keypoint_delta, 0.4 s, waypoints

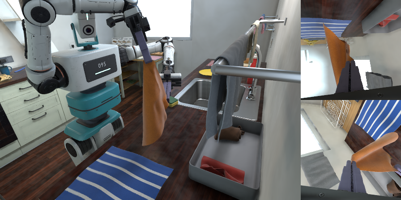R -15 134 575, 25 68 -69, 12 68 72, 2. L 47 320 656, -12 24 -96, 99 0 -13, 2. Base. Camera 1444, -3 44 90, 100 6 0

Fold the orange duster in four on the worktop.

R471506501536500517530505525 L514483534475511505484512507 B500500500
